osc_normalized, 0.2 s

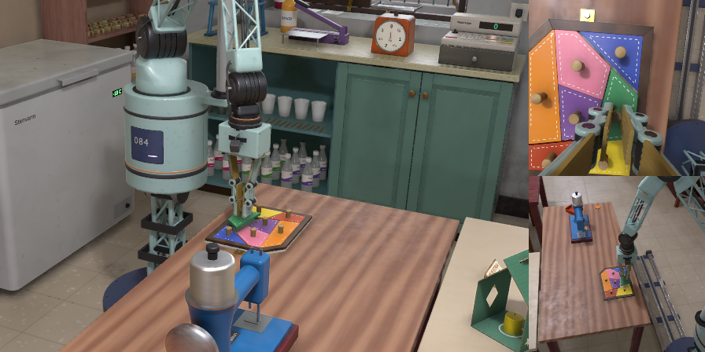R 453 493 57, 0 0 -100, -6 -100 0, 13. Camera 2113 1201 851, -87 -34 -36, -38 93 4

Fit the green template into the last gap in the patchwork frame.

[0.005, 0.003, -0.020, 0.000, 0.000, 0.000, 1.00]
